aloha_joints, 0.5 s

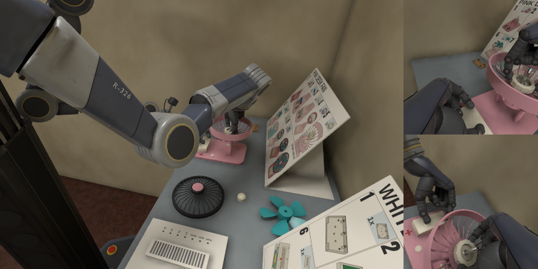R joints -18 42 -22 51 46 -71 -61, 493 127 108, 0 0 -100, 1 100 0, 25, tips 16 19 124, 15 72 125, 6 45 63, -10 43 56, -22 42 51. L joints 21 -28 -10 96 24 -13 26, 409 184 46, 52 -49 -70, -70 -71 -2, 17, tips 19 -25 123, 17 -71 125, 6 -44 72, -10 -41 64, -21 -40 58. Torso joints 684. Base. Camera 263 -472 490, 17 83 -54, 97 -22 -3
[0.358, -0.481, -0.167, 1.673, 0.419, -0.235, 0.460, 0.17, 0.019, -0.025, 0.123, 0.017, -0.071, 0.125, 0.006, -0.044, 0.072, -0.010, -0.041, 0.064, -0.021, -0.040, 0.058, -0.307, 0.741, -0.380, 0.885, 0.804, -1.236, -1.058, 0.26, 0.016, 0.019, 0.124, 0.015, 0.072, 0.125, 0.006, 0.045, 0.063, -0.010, 0.043, 0.056, -0.022, 0.042, 0.051, 0.684, 0.000, 0.000, 0.000]

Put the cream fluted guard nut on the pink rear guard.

[0.367, -0.477, -0.175, 1.653, 0.411, -0.250, 0.462, 0.25, 0.015, -0.020, 0.124, 0.015, -0.073, 0.125, 0.006, -0.044, 0.072, -0.009, -0.040, 0.064, -0.021, -0.040, 0.058, -0.319, 0.609, -0.375, 1.087, 0.556, -1.109, -0.598, 0.10, 0.015, 0.029, 0.123, 0.016, 0.062, 0.123, 0.006, 0.045, 0.063, -0.010, 0.043, 0.055, -0.022, 0.042, 0.051, 0.683, 0.000, 0.000, 0.000]
